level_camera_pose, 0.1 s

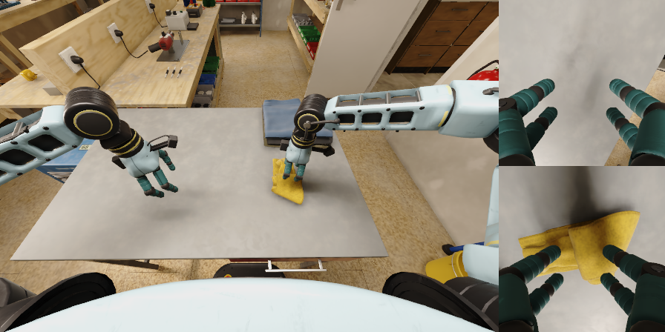R 141 462 308, 0 100 -2, -22 -2 -97, 44, tips 19 -30 131, 19 30 131, -19 30 131, -19 -30 131. L -229 395 231, 14 99 0, 34 -5 -94, 58, tips 19 37 131, 19 -37 131, -19 -37 131, -19 38 131. Base. Head 0 55. Camera 661, 0 82 57, 100 0 0
R535615327500600498478498403044t500500500i500500500m500500500r500500500 L443599308514599500534495406058t500500500i500500500m500500500r500500500 B500500500 E500500

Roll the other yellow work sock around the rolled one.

R535614322501600505474505404045i500501500 Lt500501499i500499500m500499499
